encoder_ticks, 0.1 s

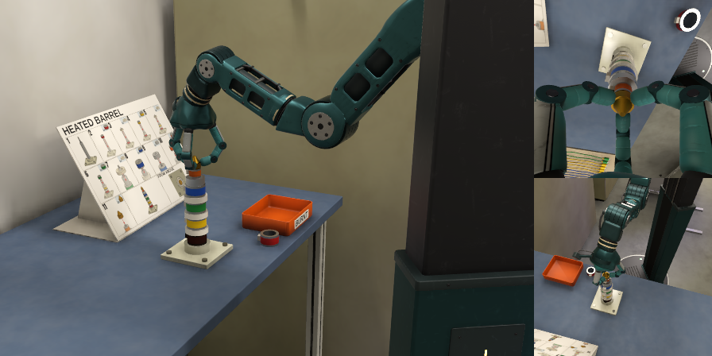R joints -55 31 86 -7 -77 -170, 393 423 207, 0 0 -100, -72 -69 0, 21, tips 0 -19 136, 16 9 135, -16 9 135. Torso joints 840. Base. Camera -1011 436 652, 94 -11 -32, -12 -99 0
1422,2404,3022,1964,1167,116,21,0,-19,136,16,9,135,-16,9,135,840,0,0,2048

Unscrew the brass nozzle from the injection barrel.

1419,2405,3021,1953,1165,131,6,0,-17,135,13,8,134,-13,8,134,840,0,0,2048
